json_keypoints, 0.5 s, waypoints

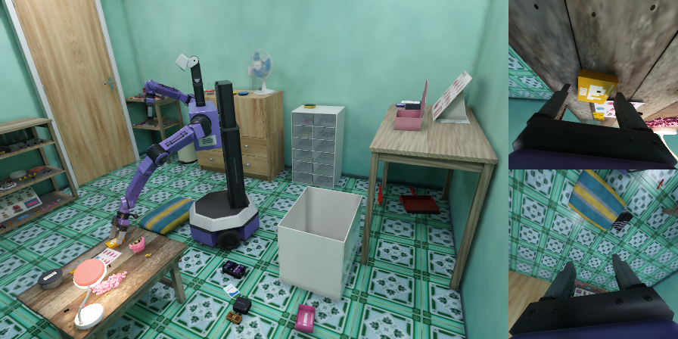R 425 -420 519, 21 0 -98, 0 100 0, 67. L 622 436 27, 44 32 -84, -59 81 0, 79. Base. Camera 90 1854 950, -17 -90 -40, -97 22 -7
{"right": {"points": [399.9, -419.9, 636.9, 424.6, -463.7, 519.6, 424.6, -376.7, 519.4]}, "left": {"points": [569.8, 397.0, 128.1, 592.9, 475.6, 27.5, 651.4, 396.0, 27.2]}, "base": [0.0, 0.0, 0.000]}

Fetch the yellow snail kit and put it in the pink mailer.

{"right": {"points": [399.7, -420.1, 636.9, 424.4, -463.8, 519.5, 424.4, -376.8, 519.4]}, "left": {"points": [570.0, 396.9, 123.8, 594.3, 474.4, 23.3, 651.0, 397.1, 23.2]}, "base": [-0.3, 0.0, 0.000]}
